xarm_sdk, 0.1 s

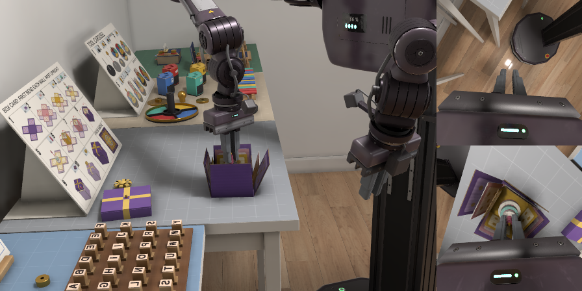R 369 -208 83, 0 -1 -100, 99 -14 0, 11. L 401 177 131, -16 -31 -94, -96 29 6, 12. Base. Camera 1161 619 568, -63 -69 -37, -72 69 -6
right.set_servo_cartesian([369.2, -208.4, 83.2, -179.8, 0.4, 81.9])
right.set_gripper_position(83)
left.set_servo_cartesian([401.2, 177.5, 131.0, 176.0, -20.2, -105.3])
left.set_gripper_position(96)
base.move(0.0, 0.0, 0.0)

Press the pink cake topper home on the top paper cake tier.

right.set_servo_cartesian([369.2, -208.1, 77.6, -179.8, 0.4, 81.9])
right.set_gripper_position(0)
left.set_servo_cartesian([400.9, 177.5, 130.9, 176.0, -20.1, -105.3])
base.move(0.0, 0.1, 0.0)
